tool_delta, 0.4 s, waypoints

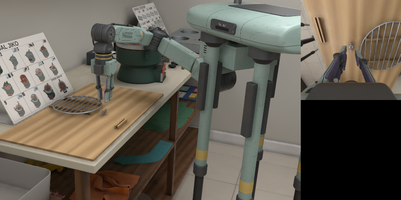R -164 517 1424, 0 100 0, -91 0 41, 24. Base. Camera 606, 1 35 94, 100 -3 0

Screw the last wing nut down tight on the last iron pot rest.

R500500551 B500500500
